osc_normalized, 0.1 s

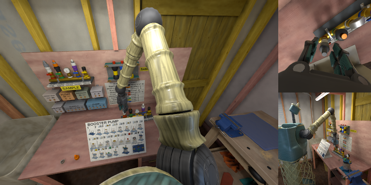R 634 -450 177, -1 -1 -100, -100 -8 1, 47. Base. Head -49 35. Camera 108 -67 822, 53 -62 -58, -76 -65 0

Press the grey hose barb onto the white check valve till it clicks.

[0.000, 0.000, 0.000, 0.000, 0.000, 0.000, 0.00, 0.000, 0.000, 0.000, 0.000, 0.000]
